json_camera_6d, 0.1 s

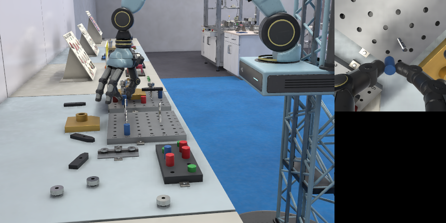R -164 -64 1467, -1 97 23, -71 15 -69, 15, tips 0 -21 176, 30 95 176, 0 17 178, -30 95 176. Base. Camera 427, -1 -96 -27
{"arm": {"position": [-0.164, -0.064, 1.467], "rotation": [0.709, 0.171, -0.684, -0.705, 0.153, -0.692], "gripper": 0.015, "thumb": [0.000, -0.021, 0.176], "index": [0.030, 0.095, 0.176], "middle": [0.000, 0.017, 0.178], "ring": [-0.030, 0.095, 0.176]}, "base": [0.000, 0.000, 0.000]}

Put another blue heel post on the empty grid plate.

{"arm": {"position": [-0.162, -0.049, 1.471], "rotation": [0.708, 0.181, -0.682, -0.706, 0.149, -0.693], "gripper": 0.000, "thumb": [0.000, -0.014, 0.173], "index": [0.030, 0.095, 0.176], "middle": [0.000, 0.006, 0.173], "ring": [-0.030, 0.095, 0.176]}, "base": [0.000, 0.000, 0.000]}
